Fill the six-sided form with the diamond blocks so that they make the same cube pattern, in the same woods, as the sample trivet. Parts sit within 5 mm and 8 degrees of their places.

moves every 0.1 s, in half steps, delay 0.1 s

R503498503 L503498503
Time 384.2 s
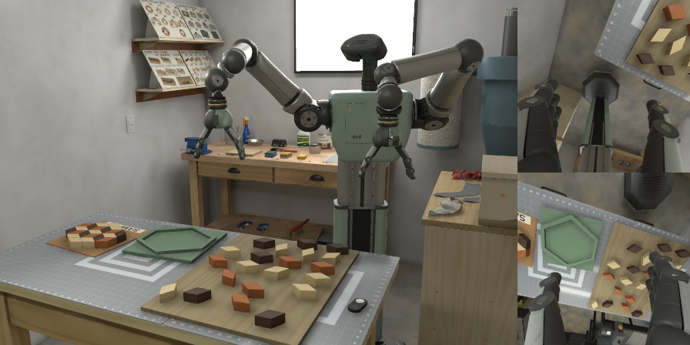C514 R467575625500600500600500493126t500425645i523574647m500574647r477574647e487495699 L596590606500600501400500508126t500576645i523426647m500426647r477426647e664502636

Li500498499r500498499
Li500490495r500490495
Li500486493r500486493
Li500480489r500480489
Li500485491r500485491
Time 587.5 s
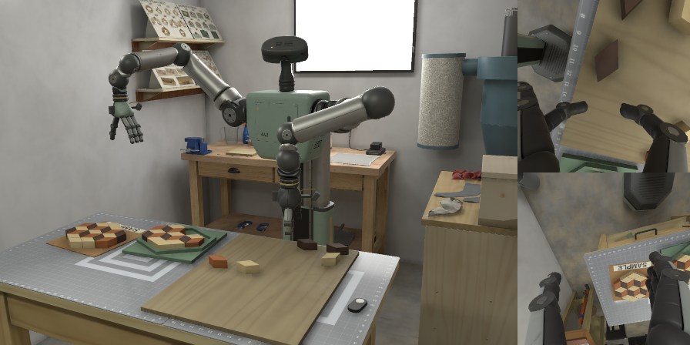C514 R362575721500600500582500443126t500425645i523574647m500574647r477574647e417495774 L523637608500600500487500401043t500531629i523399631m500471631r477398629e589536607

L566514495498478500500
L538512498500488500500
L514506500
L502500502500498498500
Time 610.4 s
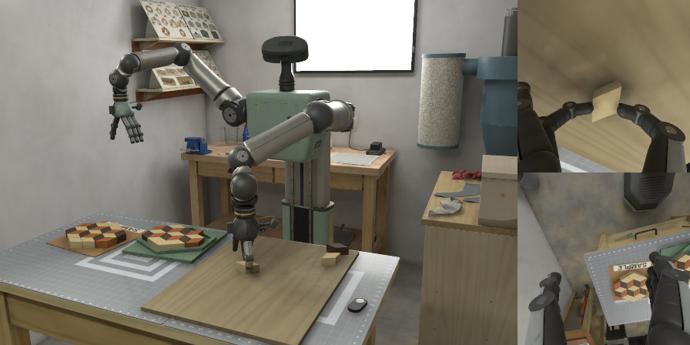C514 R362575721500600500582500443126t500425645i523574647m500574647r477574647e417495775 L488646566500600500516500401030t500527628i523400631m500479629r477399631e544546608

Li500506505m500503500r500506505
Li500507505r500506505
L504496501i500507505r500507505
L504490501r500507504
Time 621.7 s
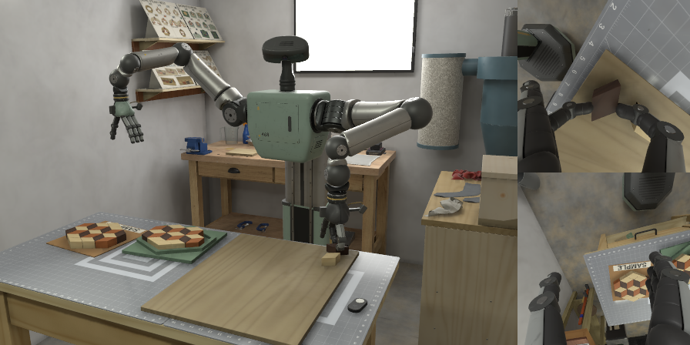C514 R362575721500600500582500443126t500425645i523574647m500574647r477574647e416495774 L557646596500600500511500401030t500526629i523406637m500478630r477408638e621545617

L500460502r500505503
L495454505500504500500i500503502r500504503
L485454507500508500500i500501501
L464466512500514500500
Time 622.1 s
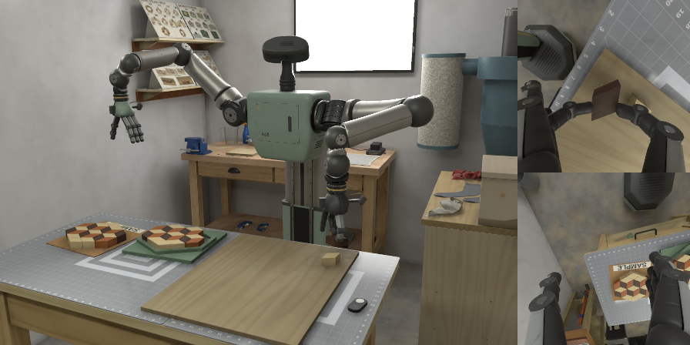C514 R362575721500600500582500443126t500425645i523574647m500574647r477574647e416495774 L556638596500600500509500400029t500525629i523409638m500478631r477414641e622544619

L440476518500522500500i500501500r500501500
L419484524500526498500i500500499r500500499
L401486529500526500500e405462463
L394490532500526500500i500504502r500500499e397464467
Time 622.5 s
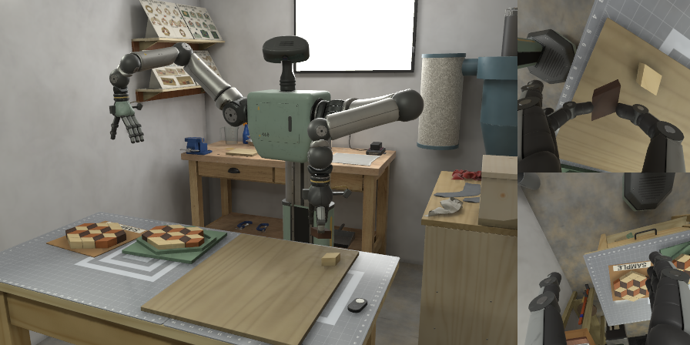C514 R362575721500600500582501443126t500425645i523574647m500574647r477574647e416495774 L541633600500600499492499400029t500525629i523410638m500478631r477416642e612539614

L396490532500526500500i500506504r500500501e396470473
L398492533500526502500
L398494531500526502500
L398496531500524500500
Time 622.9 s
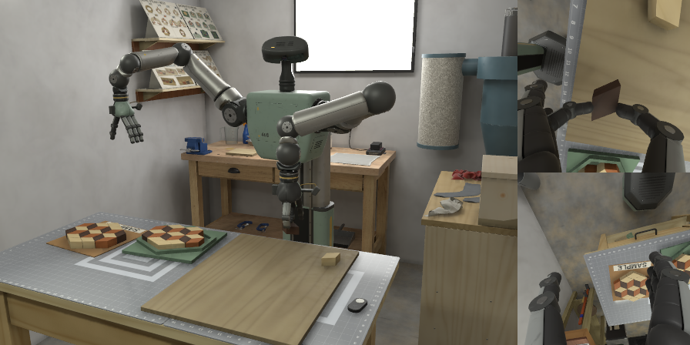C514 R362575721500600500582500443126t500425645i523574647m500574647r477574647e417495774 L518631607500600500473500404029t500525629i523414641m500479631r477415642e589532608

L398496531500524500500r500499499
L396498532500526502500e392492506
L398500531500526502500e394496512
L400502531500526502500r500501500e395500518
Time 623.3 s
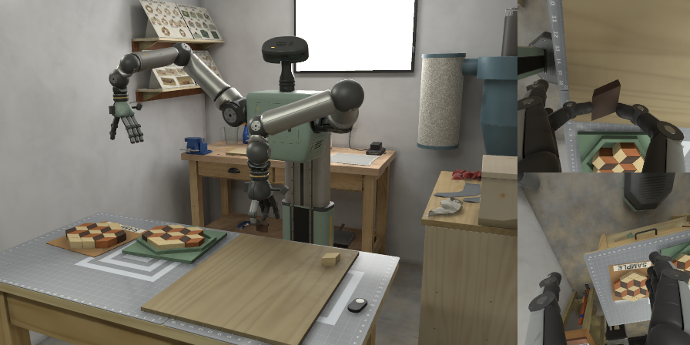C514 R362575721500600500582500443126t500425645i523574647m500574647r477574647e417495774 L495631613500600500455500411029t500525629i523415642m500479631r477415642e566530607

L400504531500526500500e396504523
L399504529500524500500e396506532
L398504531500524502500e399510537
L403508528500526502500e406512542
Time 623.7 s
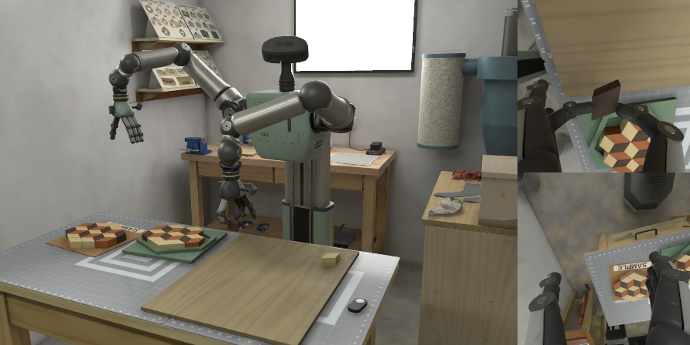C514 R362575721500600500582500443126t500425645i523574647m500574647r477574647e417495775 L472632620501600500439501421029t500525629i523415642m500479631r477416642e543530612

L413510527498526502500
L431510522498524502500
L448510517500520502500
L467510510500514500500
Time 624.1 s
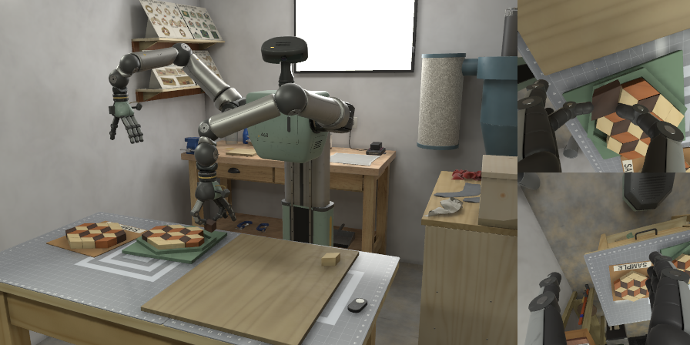C514 R362575721500600500582500443126t500425645i523574647m500574647r477574647e417495775 L454635625500600500425500433029t500525629i523415642m500479631r477416642e525533621

L483506505500510500500
L496502503
L502500502
L504498501498500502500
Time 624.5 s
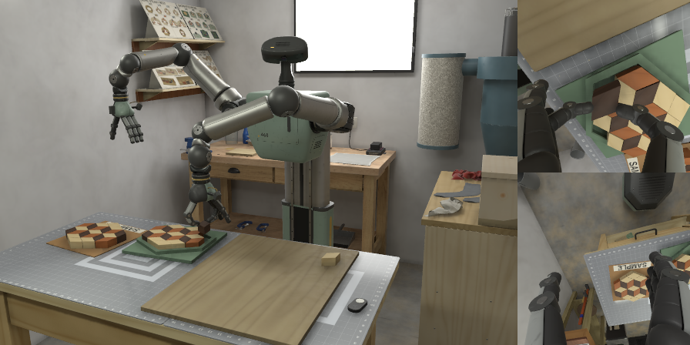C514 R362575721500600500582500443126t500425645i523574647m500574647r477574647e417495775 L450636626501600500421501438029t500525629i523415642m500479631r477416642e519534625

hold
hold
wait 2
L504498499
L506498499
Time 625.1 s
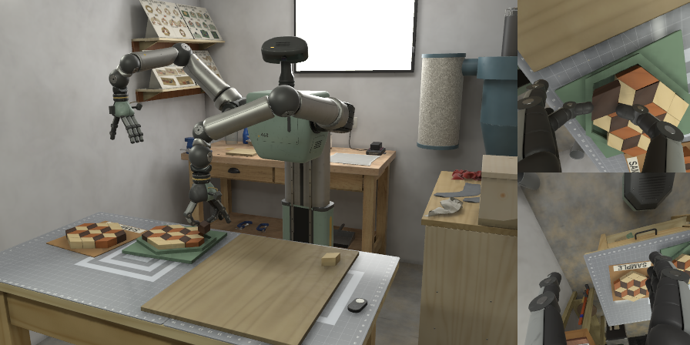C514 R362575721500600500582500443126t500425645i523574647m500574647r477574647e417495775 L450636626500600500421500438029t500525629i523415642m500479631r477416642e520534625

hold
hold
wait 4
L503504504
L503506506502498500500
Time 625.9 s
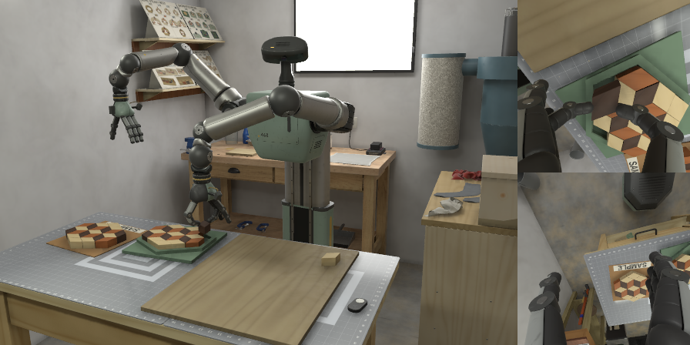C514 R362575721500600500582500443126t500425645i523574647m500574647r477574647e417495775 L451636626500600500421500438029t500525629i523415642m500479631r477416642e520534624

L505506503
L505504503
L505510503
L502514502
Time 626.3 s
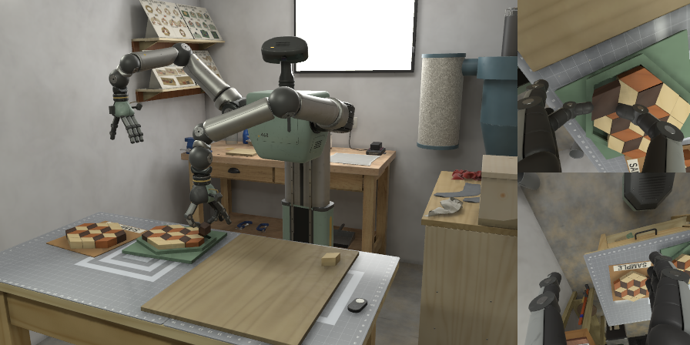C514 R362575721500600500582500443126t500425645i523574647m500574647r477574647e417495775 L451638627500600501422500437029t500525629i523415642m500479631r477416642e520535624

L500514500
L498512498
L500514500
L502516502
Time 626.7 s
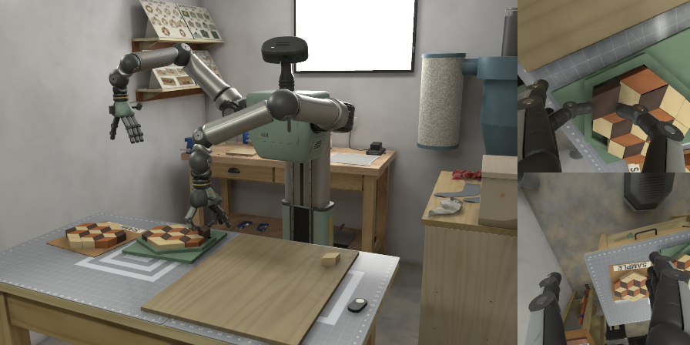C514 R362575721500600500582500443126t500425645i523574647m500574647r477574647e417495775 L450641627500600501422500437029t500525629i523415642m500479631r477416642e519538624

L504512501
L504508499
hold
L502502502
